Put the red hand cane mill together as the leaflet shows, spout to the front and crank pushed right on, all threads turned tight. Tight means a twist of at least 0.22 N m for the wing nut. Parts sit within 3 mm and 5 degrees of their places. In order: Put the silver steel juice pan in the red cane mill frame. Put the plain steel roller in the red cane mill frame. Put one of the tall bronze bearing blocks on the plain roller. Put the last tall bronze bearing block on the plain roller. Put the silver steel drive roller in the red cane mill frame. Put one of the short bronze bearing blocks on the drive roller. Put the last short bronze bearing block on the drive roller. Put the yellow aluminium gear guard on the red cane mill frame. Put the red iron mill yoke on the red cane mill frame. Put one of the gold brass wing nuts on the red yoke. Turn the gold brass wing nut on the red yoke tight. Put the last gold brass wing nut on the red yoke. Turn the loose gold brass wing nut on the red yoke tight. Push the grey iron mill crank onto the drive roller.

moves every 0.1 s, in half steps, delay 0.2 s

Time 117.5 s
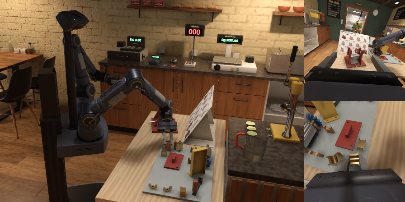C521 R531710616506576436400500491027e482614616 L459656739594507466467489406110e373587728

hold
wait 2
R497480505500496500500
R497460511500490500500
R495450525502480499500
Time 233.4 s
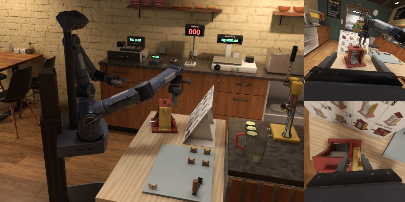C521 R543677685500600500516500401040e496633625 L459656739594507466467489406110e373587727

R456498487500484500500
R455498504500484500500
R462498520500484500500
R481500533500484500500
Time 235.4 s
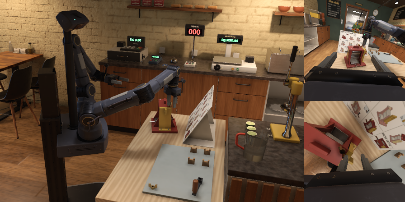C521 R538677681501600500567500426039e495633617 L459656739594507466467489406110e373587728

R513498540501486502500
R520498529
R514502517
R493506504
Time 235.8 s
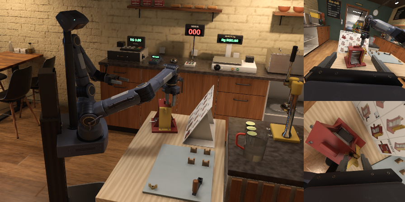C521 R537677689500600500575500434040e496634624 L459656739594507466467489406110e373587728

R479510500
R484510497
R495510497500498500500
hold
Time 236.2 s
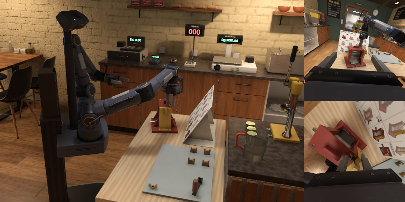C521 R537679691500600500575500434040e496635625 L459656739594507466467489406110e373587728

hold
hold
R498498501500500500460
hold
hold
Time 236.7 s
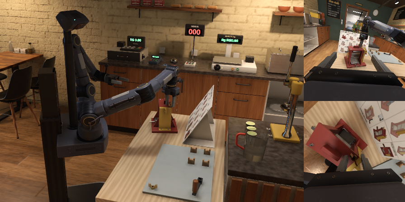C521 R537680691500600500576500435040e497635625 L459656739594507466467489406110e373587728

hold
hold
hold
R499498496
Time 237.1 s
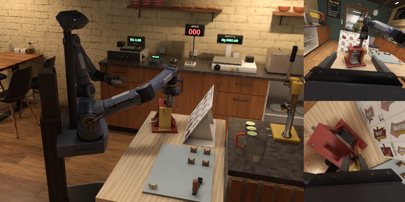C521 R537680691500600500576500435020e497635625 L459656739594507466467489406110e373587728

hold
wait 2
R499498496500516500500
R499498496502532499500
R497498497500538500500
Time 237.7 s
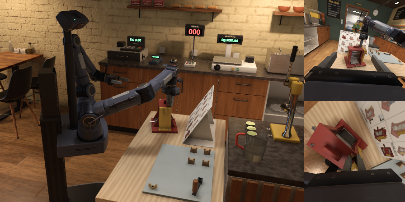C521 R536680691500600500575500434016e497635625 L459656739594507466467489406110e373587728

R497498497500538500500
R497498497500534500500
R497498497500530500500
R497498497500528500500
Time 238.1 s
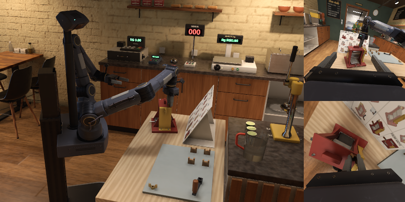C521 R536680691500600501555500416016e496634625 L459656739594507466467489406110e373587728

R497498497500528500500
R497498497500528500500
R497498497500526500500
R497498497500526500500
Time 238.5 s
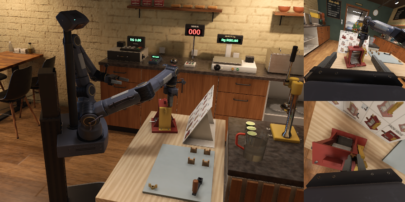C521 R536680691500600501537500407016e496633625 L459656739594507466467489406110e373587728

R497498497500528500500
R497498497500528500500
R497498499500526500500e503506503
R497498499500522500500
